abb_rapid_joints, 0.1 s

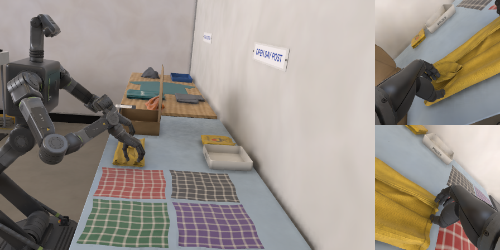R joints 42 39 -51 113 21 -79 54, 502 -167 35, 9 0 -100, 100 1 9, 36, tips 15 21 124, 21 72 125, 4 72 125, -12 73 122, -28 75 109. L joints 45 35 -62 123 16 -92 68, 438 104 46, 8 0 -100, -100 -1 -8, 36, tips 15 -21 125, 21 -72 125, 4 -73 125, -12 -73 122, -28 -74 109. Torso joints 278. Base. Camera 564 -1727 674, 11 95 -28, 99 -9 10
T_ROB_R: MoveAbsJ [41.5,39.2,-50.9,112.7,21.2,-78.8,54.0], vmax, fine, tool0;
T_ROB_R: g_MoveTo 36.1;
T_ROB_R: Set_thumb [15.1,21.2,124.2];
T_ROB_R: Set_index [21.1,72.3,125.3];
T_ROB_R: Set_middle [4.0,72.2,125.0];
T_ROB_R: Set_ring [-12.4,72.9,121.7];
T_ROB_R: Set_little [-27.8,74.8,109.2];
T_ROB_L: MoveAbsJ [45.2,34.8,-62.1,123.4,15.9,-92.3,67.6], vmax, fine, tool0;
T_ROB_L: g_MoveTo 36.0;
T_ROB_L: Set_thumb [15.1,-21.4,124.8];
T_ROB_L: Set_index [20.8,-72.3,125.0];
T_ROB_L: Set_middle [3.8,-72.5,125.1];
T_ROB_L: Set_ring [-12.3,-72.9,121.8];
T_ROB_L: Set_little [-27.9,-74.4,109.1];
Set_torso [278.5];
Set_base [0.0,0.0,0.0];

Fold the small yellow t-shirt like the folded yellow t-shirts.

T_ROB_R: MoveAbsJ [42.3,39.6,-50.4,113.4,25.3,-81.1,52.5], vmax, fine, tool0;
T_ROB_R: g_MoveTo 36.3;
T_ROB_R: Set_thumb [14.8,20.6,124.1];
T_ROB_R: Set_index [20.8,72.7,124.7];
T_ROB_R: Set_middle [4.4,72.4,124.7];
T_ROB_R: Set_ring [-12.7,73.3,121.3];
T_ROB_R: Set_little [-27.3,75.2,108.7];
T_ROB_L: MoveAbsJ [45.6,35.0,-61.1,124.9,19.5,-94.4,66.7], vmax, fine, tool0;
T_ROB_L: g_MoveTo 36.4;
T_ROB_L: Set_thumb [15.1,-21.5,124.8];
T_ROB_L: Set_index [20.7,-73.0,124.9];
T_ROB_L: Set_middle [3.9,-72.1,124.8];
T_ROB_L: Set_ring [-12.7,-73.3,122.0];
T_ROB_L: Set_little [-27.9,-74.5,109.0];
Set_base [-0.1,-0.2,0.0];
